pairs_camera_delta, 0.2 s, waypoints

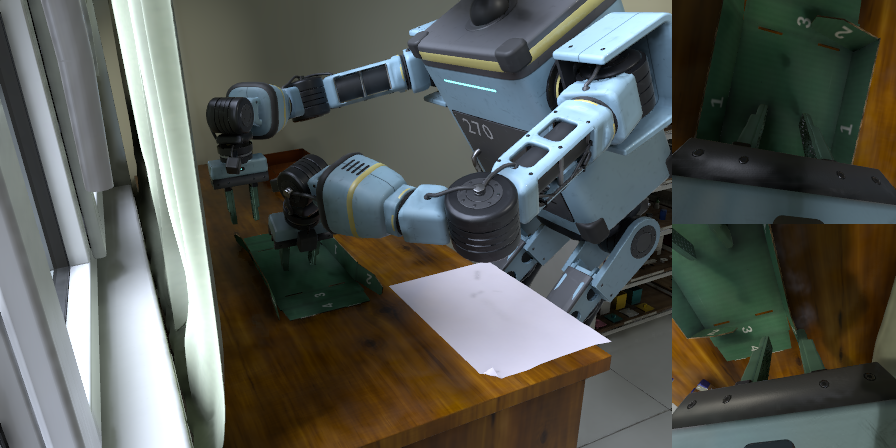R -188 -17 1159, 7 92 39, -94 19 -28, 34. L -72 70 1086, -10 68 72, 93 -19 31, 44. Base. Camera 492, -6 -92 -38

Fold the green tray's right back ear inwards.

R: position x=-51 y=+10 z=-1 rotation rx=-0.1 ry=-0.2 rz=+0.3 | L: position x=+2 y=+12 z=+6 rotation rx=-0.4 ry=+0.0 rz=-0.3 grip=+1 | base forward=+0 left=+0 turn_left=+0.0
